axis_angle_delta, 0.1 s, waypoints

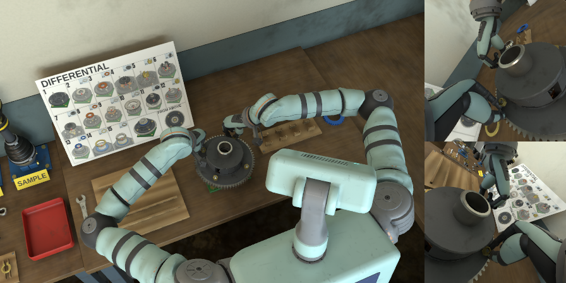R 532 -28 94, 0 0 -100, 71 70 0, 0, tips 8 33 104, 14 48 105, 5 37 63. L 527 84 93, 0 0 -100, -70 71 0, 0, tips 11 -28 105, 14 -44 104, 6 -36 63. Base. Camera -86 269 1180, 49 -18 -85, -37 -93 -1

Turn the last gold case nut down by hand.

right position: -1.6 -1.3 0.0; rotation: 0.49 0.12 0.86 0.5; thumb: 0.6 -0.3 0.1; index: 0.0 0.0 0.0; middle: 0.0 0.0 0.0
left position: 1.1 -1.7 0.1; rotation: 0.13 -0.03 -0.99 0.5; gripper: 0.0; thumb: 0.2 -0.2 -0.1; index: -0.1 -0.5 0.1; middle: 0.0 0.0 -0.1
base: 0.0 0.0 0.0
